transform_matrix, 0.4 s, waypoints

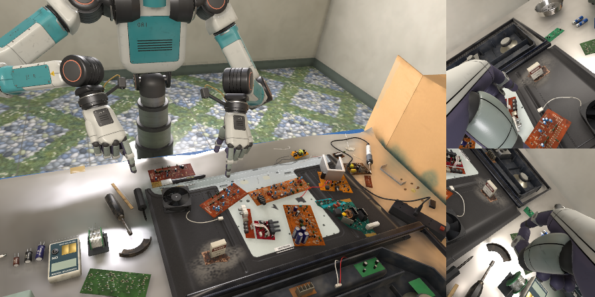R 478 -179 834, 0 0 -100, 96 29 0, 0, tips 33 78 94, 29 110 115, 5 29 74, -8 26 68, -19 28 64. L 523 90 805, -3 -22 -98, -100 7 1, 60, tips 15 7 122, 16 -100 119, 7 -36 87, -9 -31 78, -18 -32 70. Camera 1123 -197 1355, -72 34 -61, 36 93 10
right matrix: -0.294 0.956 -0.002 0.478 0.956 0.294 0.000 -0.179 0.000 -0.002 -1.000 0.834; gripper: 0.000; thumb: 0.033 0.078 0.094; index: 0.029 0.110 0.115; middle: 0.005 0.029 0.074; ring: -0.008 0.026 0.068; little: -0.019 0.028 0.064
left matrix: -0.070 -0.997 -0.027 0.523 -0.974 0.075 -0.216 0.090 0.217 0.011 -0.976 0.805; gripper: 0.060; thumb: 0.015 0.007 0.122; index: 0.016 -0.100 0.119; middle: 0.007 -0.036 0.087; ring: -0.009 -0.031 0.078; little: -0.018 -0.032 0.070

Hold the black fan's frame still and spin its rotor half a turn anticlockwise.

right matrix: -0.542 0.841 -0.002 0.431 0.841 0.542 0.005 -0.106 0.005 0.001 -1.000 0.721; thumb: 0.033 0.078 0.095; index: 0.029 0.111 0.116; middle: 0.005 0.029 0.075; ring: -0.009 0.026 0.069; little: -0.019 0.029 0.065
left matrix: -0.128 -0.990 -0.059 0.506 -0.902 0.141 -0.408 0.010 0.412 0.001 -0.911 0.719; gripper: 0.061; index: 0.016 -0.101 0.119; middle: 0.007 -0.036 0.086; little: -0.018 -0.032 0.071
